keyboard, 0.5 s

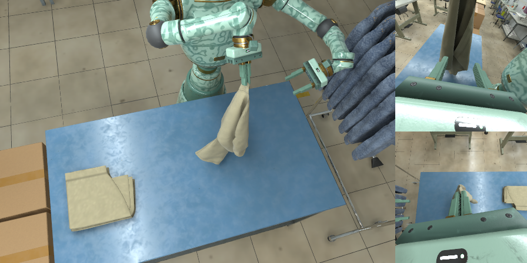R 214 866 595, 17 76 -63, -90 -14 -42, 3. L 436 1011 685, -86 41 -31, -33 0 94, 60. Base. Camera 1497, 5 91 42, 100 -6 0

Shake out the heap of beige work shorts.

B 1 0 -0.1
